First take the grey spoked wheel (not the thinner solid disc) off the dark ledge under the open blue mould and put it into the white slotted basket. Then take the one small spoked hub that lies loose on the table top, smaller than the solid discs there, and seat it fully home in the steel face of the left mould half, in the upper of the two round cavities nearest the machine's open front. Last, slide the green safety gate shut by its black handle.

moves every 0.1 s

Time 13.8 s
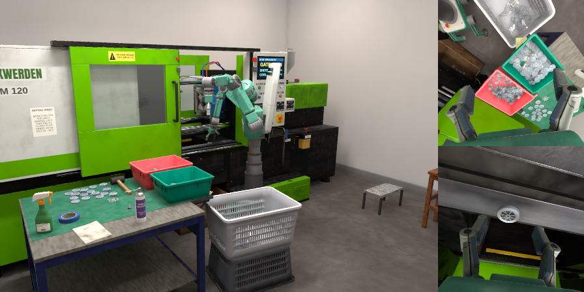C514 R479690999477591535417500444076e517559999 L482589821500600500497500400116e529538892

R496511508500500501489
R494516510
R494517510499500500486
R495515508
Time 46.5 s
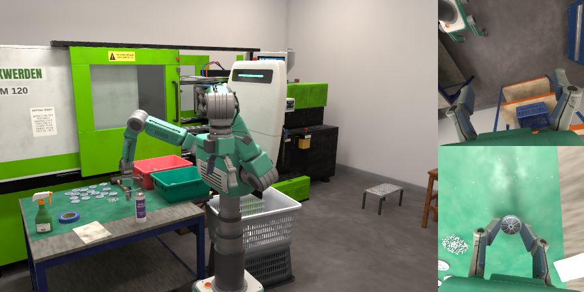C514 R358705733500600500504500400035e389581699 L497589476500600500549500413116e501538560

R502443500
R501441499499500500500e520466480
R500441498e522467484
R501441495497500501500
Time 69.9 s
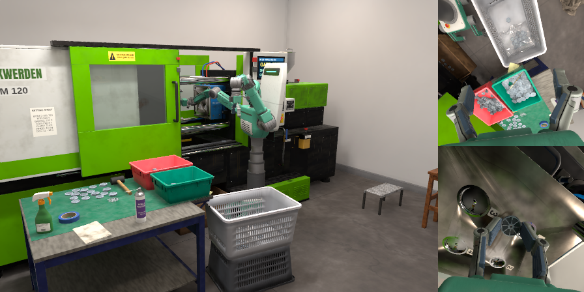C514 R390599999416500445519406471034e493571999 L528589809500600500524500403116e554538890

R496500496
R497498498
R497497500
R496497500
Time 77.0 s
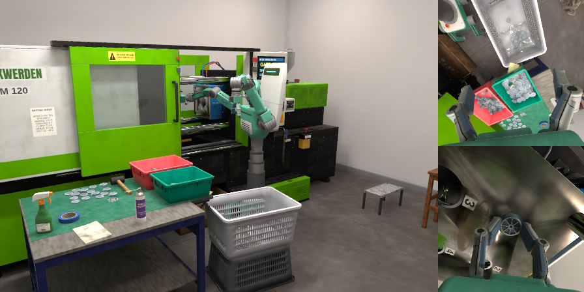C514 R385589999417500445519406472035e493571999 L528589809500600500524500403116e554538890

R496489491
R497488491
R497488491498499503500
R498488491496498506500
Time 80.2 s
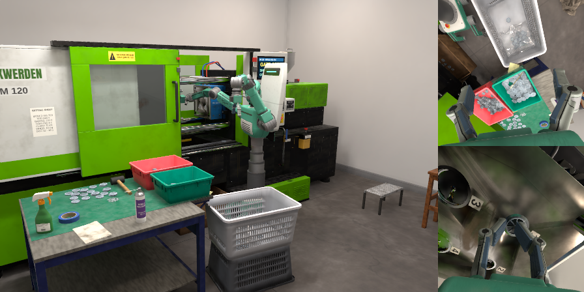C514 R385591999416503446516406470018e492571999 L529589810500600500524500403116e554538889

R494498491501500499500
hold
hold
R497498493
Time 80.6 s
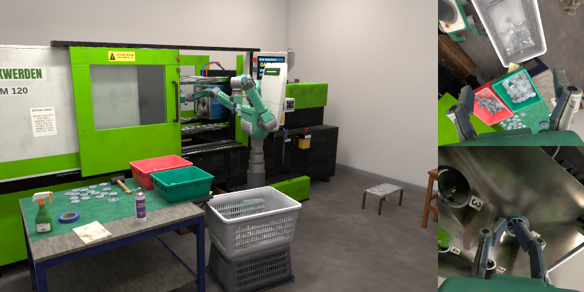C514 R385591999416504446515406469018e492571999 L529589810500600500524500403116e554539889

R500498495
R503498497
R505499499
R504500499
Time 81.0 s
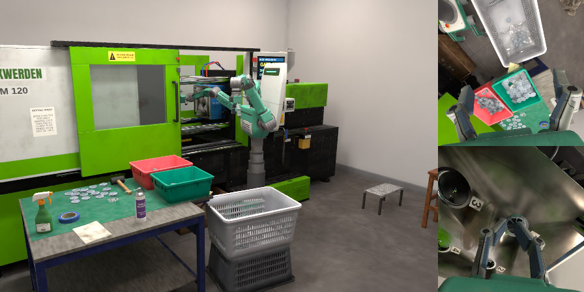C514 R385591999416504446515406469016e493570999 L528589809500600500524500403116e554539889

R502501500
hold
hold
R501499499
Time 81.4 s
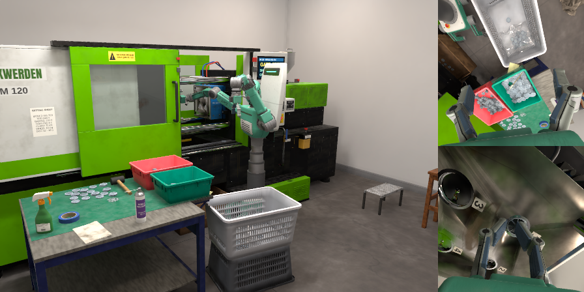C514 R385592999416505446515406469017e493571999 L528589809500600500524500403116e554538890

hold
hold
R500500500
R499502500501501499500
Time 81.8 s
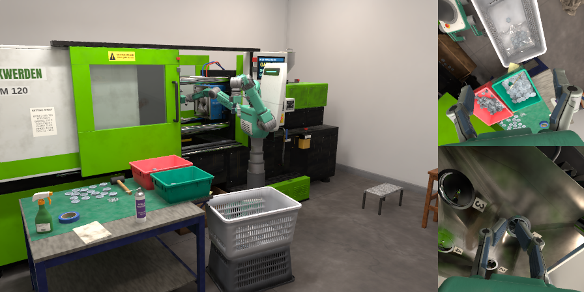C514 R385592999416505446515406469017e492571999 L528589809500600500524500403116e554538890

R498501499
R497499496
R496498495
R495498494
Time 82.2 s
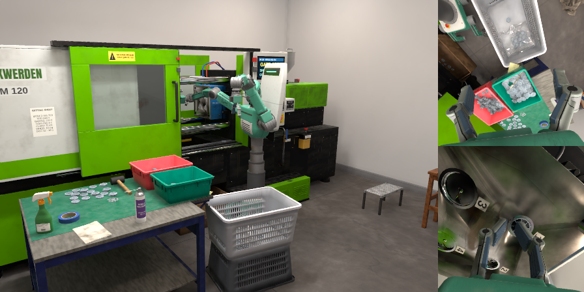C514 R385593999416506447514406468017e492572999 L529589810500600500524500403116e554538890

R494499494
R493500494
hold
hold
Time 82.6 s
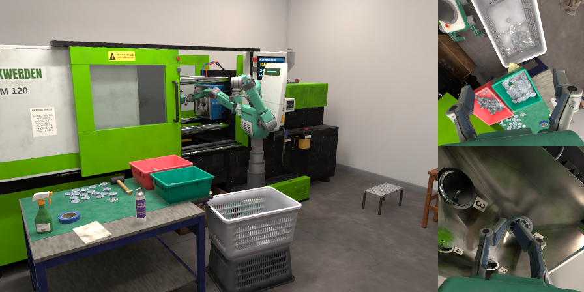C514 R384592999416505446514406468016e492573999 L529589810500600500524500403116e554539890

R502500500
R512500506
R524500512
R534496516
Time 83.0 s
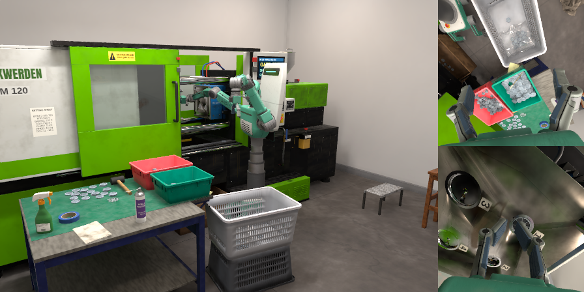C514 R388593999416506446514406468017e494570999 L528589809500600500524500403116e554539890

R533495515
R525496511
R513499505
R505499502
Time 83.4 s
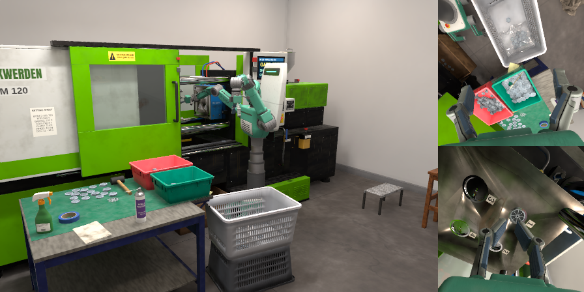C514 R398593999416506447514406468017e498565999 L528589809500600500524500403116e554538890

hold
R502497499
R503497497
R509498491
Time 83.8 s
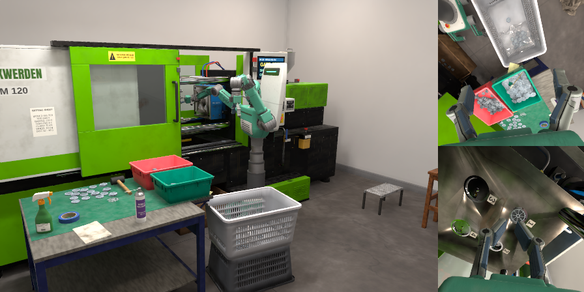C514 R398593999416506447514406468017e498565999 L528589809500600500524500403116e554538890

R517498483
R526499473502499500500
R531501466504499500505
R531505461509498501500
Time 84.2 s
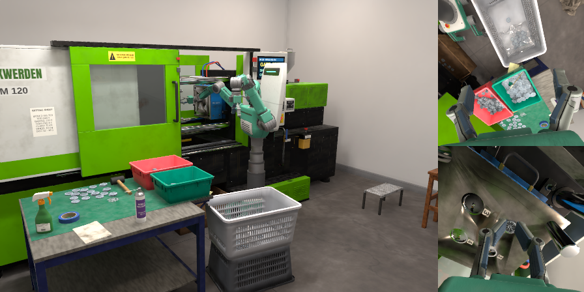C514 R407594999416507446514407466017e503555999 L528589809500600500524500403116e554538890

R529508459514497501508
R524510462518497501500
R519510466519497501512
R515511469519496501500
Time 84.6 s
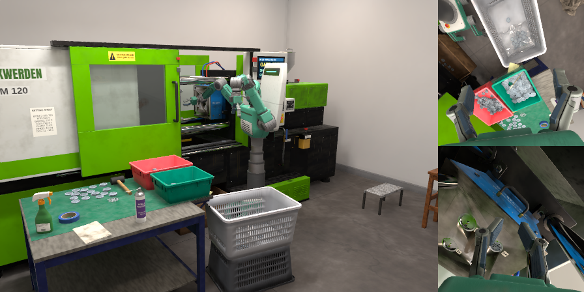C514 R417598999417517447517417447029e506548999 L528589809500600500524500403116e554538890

R514511470519496500503
R514511471520496500500e499499459
R514510470520496501504
R514510470519496501500
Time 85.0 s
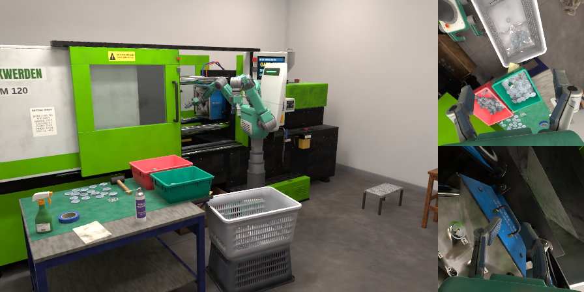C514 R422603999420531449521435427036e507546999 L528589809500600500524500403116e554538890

R515510470519497501503
R515510471519497501500
R515510471519497501505
R515512470519496501500
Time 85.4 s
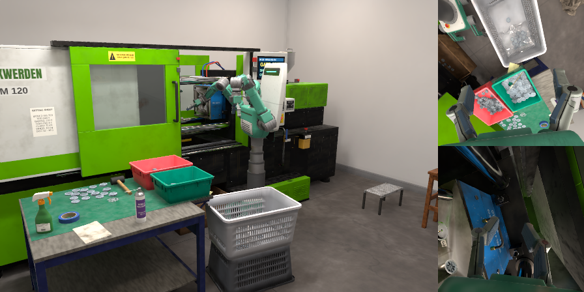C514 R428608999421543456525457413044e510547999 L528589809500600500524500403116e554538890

R516514469519496500506e519500464
R518519468519497498500e528493474
R519520470517497497500e532488483
R513514481511498497500e526484502
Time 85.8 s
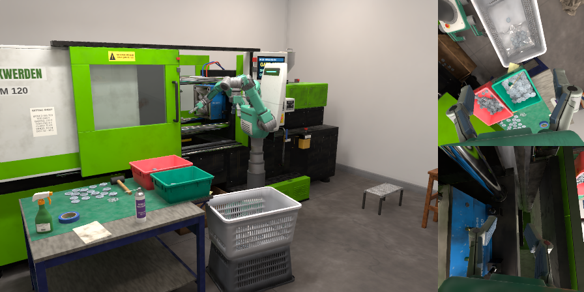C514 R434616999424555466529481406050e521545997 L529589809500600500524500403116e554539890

Re519480522
Re516479535
R501499503e515481539
R501499502500500500500e515483540
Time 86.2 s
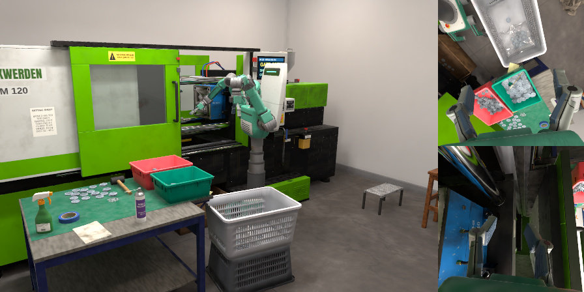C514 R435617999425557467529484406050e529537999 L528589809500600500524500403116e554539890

R504503497502500499507e513488530
R512517485508499496500e508497498
R520531473512498492515e503507467
R524539467513499489500e499512455
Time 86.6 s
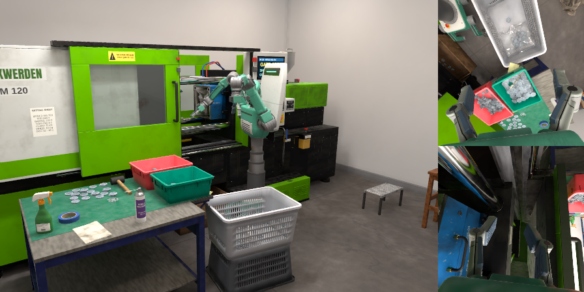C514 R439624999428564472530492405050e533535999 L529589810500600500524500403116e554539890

R524542469511500487523e499509470
R524543474509501487500e497502495
R524545477507501486508e492500510
R524546479505502485500e485501516
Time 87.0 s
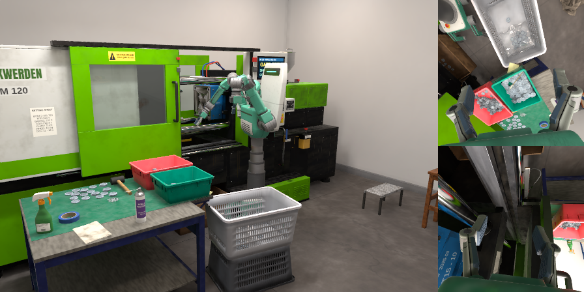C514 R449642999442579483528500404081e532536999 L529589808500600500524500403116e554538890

R523546480505502485506e479505512
R521542482504502486500e477509504
R518535484503501488503
R515527487502501491500
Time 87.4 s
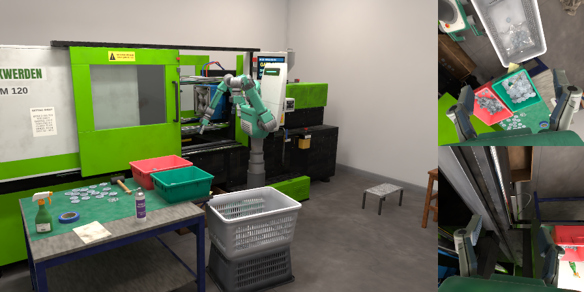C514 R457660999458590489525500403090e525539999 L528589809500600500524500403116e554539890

R511519491502501493500
R506510496
R502503500
hold
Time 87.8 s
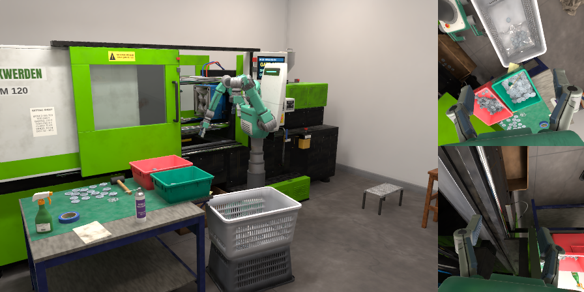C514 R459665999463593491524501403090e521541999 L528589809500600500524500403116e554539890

hold
B499501499
B494502494
B486506486
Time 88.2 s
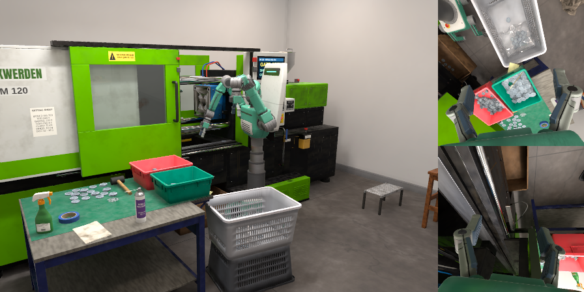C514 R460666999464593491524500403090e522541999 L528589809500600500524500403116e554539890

B476510476
B466514466
B458517458
B451521450
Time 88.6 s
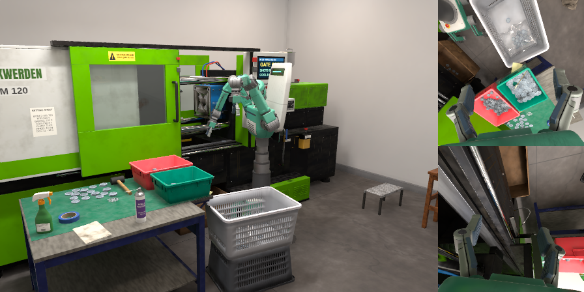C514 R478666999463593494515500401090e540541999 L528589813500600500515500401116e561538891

B445524444
B440526439
B437528436
B435529433
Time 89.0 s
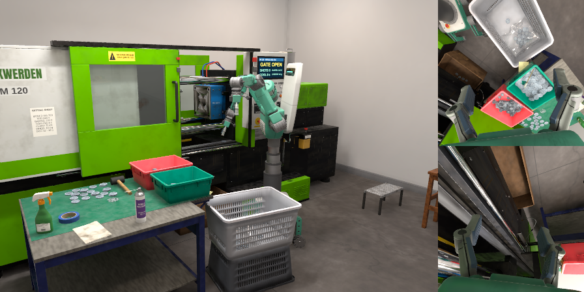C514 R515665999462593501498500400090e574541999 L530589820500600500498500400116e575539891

B434530432
B434529433
B436528435
B440526439
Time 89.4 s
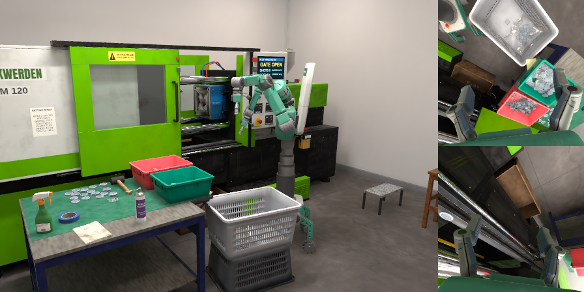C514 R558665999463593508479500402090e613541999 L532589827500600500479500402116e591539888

B445524443
B451521449
B458518457
B466515465
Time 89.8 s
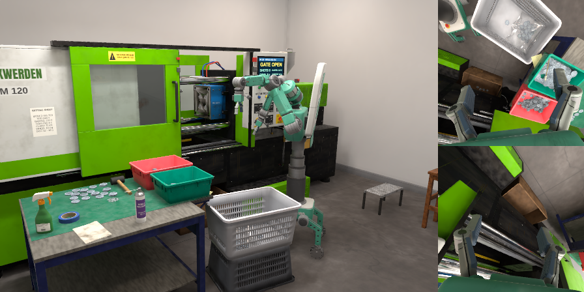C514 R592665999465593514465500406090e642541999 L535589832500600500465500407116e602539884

B474511474
B483506483
B493502492
B500499490
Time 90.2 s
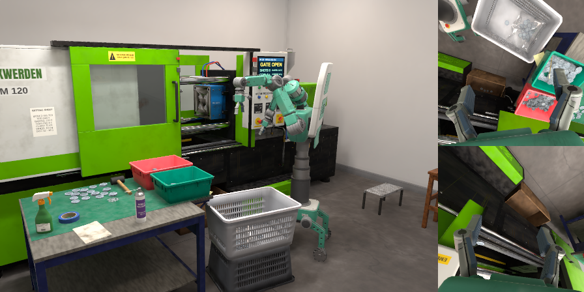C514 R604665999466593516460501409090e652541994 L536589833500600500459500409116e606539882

B503497478
B503495462
B504494447
B505492436
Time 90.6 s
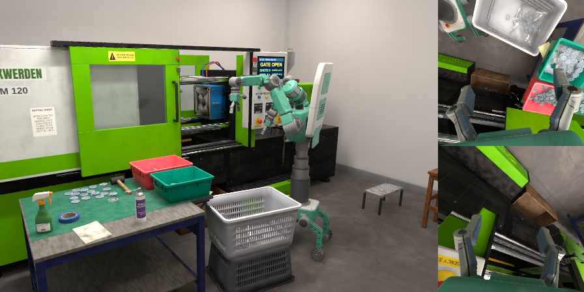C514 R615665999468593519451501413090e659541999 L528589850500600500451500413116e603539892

B505491428
B505491426
B505492428
B505492434
